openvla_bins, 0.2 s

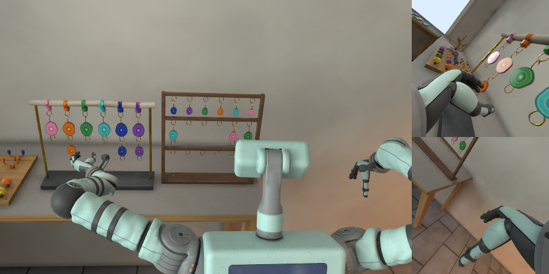R 490 154 1230, -6 88 46, -8 -47 88, 81, tips 13 -10 103, 18 89 104, 3 90 105. L -447 66 1428, -7 -47 88, 100 1 9, 40, tips 13 -13 105, 18 -66 105, 3 -66 105. Base. Camera 1707, 6 -88 -47

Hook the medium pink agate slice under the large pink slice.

128 128 128 128 128 128 255 128 128 128 128 128 128 128 128 128 166 125 128 128 128 128 129 128 128 128 128 128 128 128 128 128 128 128 128
